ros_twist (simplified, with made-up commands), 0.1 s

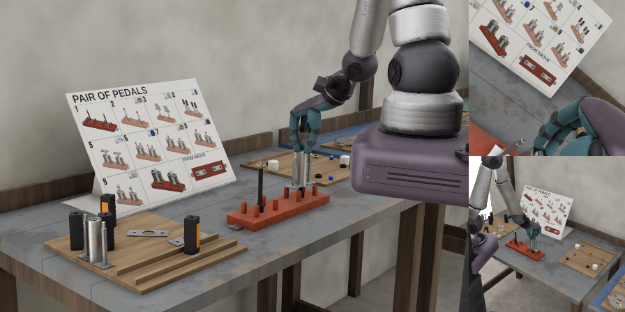R 341 -220 943, 6 -3 -100, 95 -30 7, 8, tips 15 35 124, 24 58 125, 6 57 124, -10 40 66, -21 39 60. Base. Camera -82 1117 1261, 40 -89 -24, -91 -41 1

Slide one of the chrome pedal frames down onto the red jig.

twist: {linear: {x: 0.009, y: -0.004, z: -0.033}, angular: {x: 0.00, y: 0.00, z: 0.00}}
gripper: {position: 0.011}
thumb: {thumb_x: 0.000, thumb_y: 0.000, thumb_z: 0.000}
index: {index_x: 0.000, index_y: 0.000, index_z: 0.000}
middle: {middle_x: 0.000, middle_y: 0.010, middle_z: 0.014}
ring: {ring_x: 0.000, ring_y: 0.000, ring_z: 0.000}
little: {little_x: 0.000, little_y: 0.000, little_z: 0.000}
cmd_vel: {linear: {x: 0.000, y: 0.000}, angular: {z: 0.00}}
